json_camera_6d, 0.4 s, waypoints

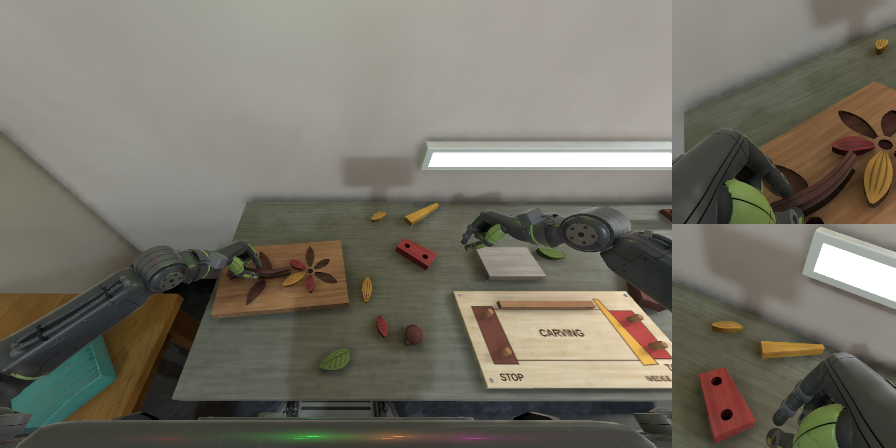R 336 49 570, -38 63 68, -4 -75 66, 0, tips 15 38 124, 16 56 126, 6 43 74, -10 40 66, -21 39 60. L -213 124 598, 40 64 66, -12 75 -65, 1, tips 15 -35 124, 16 -57 126, 7 -45 63, -10 -43 56, -22 -42 51. Base. Head 0 49. Camera 1328, 0 -66 -75
{"right": {"position": [0.336, 0.049, 0.570], "rotation": [-0.925, -0.222, -0.308, -0.042, -0.747, 0.663], "gripper": 0.000, "thumb": [0.015, 0.038, 0.124], "index": [0.016, 0.056, 0.126], "middle": [0.006, 0.043, 0.074], "ring": [-0.010, 0.040, 0.066], "little": [-0.021, 0.039, 0.060]}, "left": {"position": [-0.213, 0.124, 0.598], "rotation": [0.910, -0.179, -0.373, -0.121, 0.748, -0.652], "gripper": 0.001, "thumb": [0.015, -0.035, 0.124], "index": [0.016, -0.057, 0.126], "middle": [0.007, -0.045, 0.063], "ring": [-0.010, -0.043, 0.056], "little": [-0.022, -0.042, 0.051]}, "base": [0.000, 0.000, 0.000], "head": [0.000, 0.851]}

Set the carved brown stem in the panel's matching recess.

{"right": {"position": [0.336, 0.049, 0.570], "rotation": [-0.925, -0.222, -0.308, -0.042, -0.747, 0.664], "gripper": 0.000, "thumb": [0.015, 0.038, 0.125], "index": [0.016, 0.056, 0.126], "middle": [0.007, 0.043, 0.075], "ring": [-0.010, 0.040, 0.067], "little": [-0.021, 0.039, 0.060]}, "left": {"position": [-0.214, 0.131, 0.604], "rotation": [0.915, -0.167, -0.368, -0.127, 0.746, -0.653], "gripper": 0.000, "thumb": [0.016, -0.045, 0.121], "index": [0.018, -0.046, 0.122], "middle": [0.007, -0.045, 0.062], "ring": [-0.010, -0.044, 0.055], "little": [-0.021, -0.042, 0.051]}, "base": [0.000, 0.000, 0.000], "head": [0.000, 0.849]}
